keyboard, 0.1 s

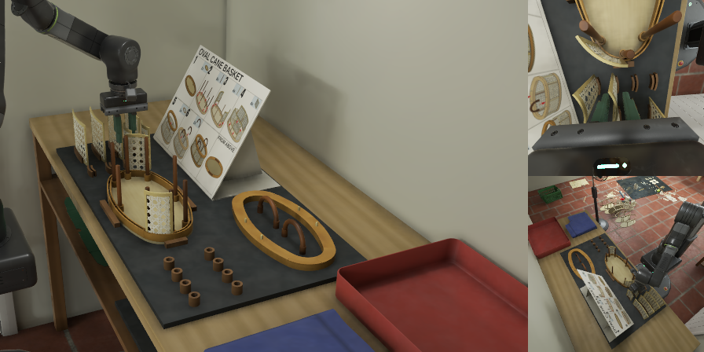R -333 723 1687, 0 100 0, -88 0 -47, 24. Base. Camera 824, 2 44 90, 100 -4 0

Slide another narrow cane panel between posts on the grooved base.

> x24
